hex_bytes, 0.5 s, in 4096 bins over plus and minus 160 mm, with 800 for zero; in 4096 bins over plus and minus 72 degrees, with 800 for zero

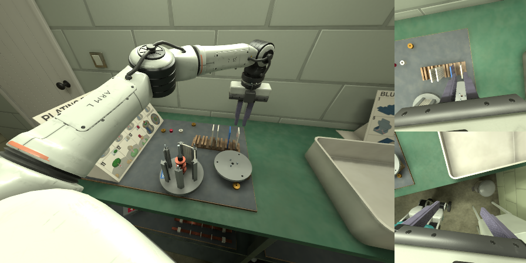R 462 199 -7, 0 100 0, 85 0 -53, 128. L 183 313 465, 2 99 12, 98 0 -19, 21. Head 32 38. Camera 488, 0 62 79, 100 0 0

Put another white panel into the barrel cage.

800800800800800800000826829889800807805D55800800
